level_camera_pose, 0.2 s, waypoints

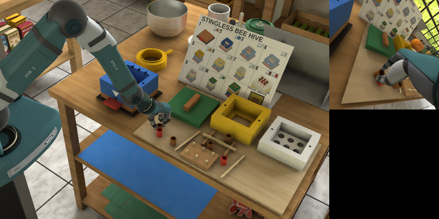R 21 1009 1065, 3 100 2, 88 -3 47, 10, tips 15 28 124, 15 60 126, 6 45 63. Base. Camera 1053, 2 66 75, 100 -4 0
R505752516503600502588497547010t500500500i500500500m500500500 B500500500

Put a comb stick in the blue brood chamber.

R505751518503600502588497548000t501509498i501492498
